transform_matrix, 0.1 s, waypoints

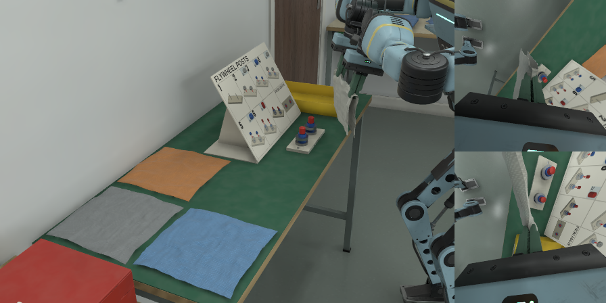R 421 -115 213, 26 -2 -97, 97 2 26, 2. L 424 74 212, 25 0 -97, 97 1 25, 2. Base. Camera 777 1399 721, 1 -89 -46, -100 0 -4
right matrix: -0.020 0.967 0.256 0.421 1.000 0.024 -0.015 -0.115 -0.021 0.255 -0.967 0.213; gripper: 0.002
left matrix: -0.014 0.969 0.246 0.424 1.000 0.014 0.000 0.074 -0.003 0.246 -0.969 0.212; gripper: 0.002
base: 0.000 0.000 0.000

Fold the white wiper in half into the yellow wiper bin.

right matrix: -0.020 0.971 0.238 0.421 1.000 0.025 -0.015 -0.115 -0.020 0.238 -0.971 0.212; gripper: 0.003
left matrix: -0.012 0.972 0.234 0.424 1.000 0.012 0.002 0.074 -0.001 0.234 -0.972 0.211; gripper: 0.003
base: -0.027 -0.073 0.066
